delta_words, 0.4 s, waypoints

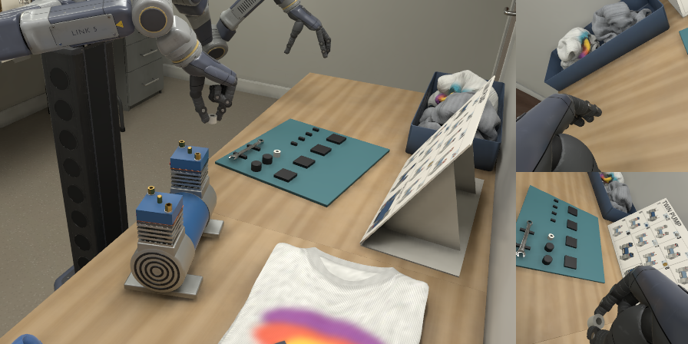R -69 399 938, 0 100 -1, 88 0 47, 5, tips 15 32 124, 16 59 126, 6 45 62, -10 42 56, -22 42 51. L 170 451 1583, 0 100 0, -99 0 15, 96, tips 15 12 123, 21 -106 124, 4 -106 125, -13 -107 122, -28 -104 102. Base. Camera 1425, 2 49 87, 100 -5 0

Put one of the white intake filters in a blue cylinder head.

R left 37 down 17 near 64 ccw 8 tipleft 1 close 5t501511497i502489496m500500500r500499500l501500501 L right 0 tipaway 0 B500500500
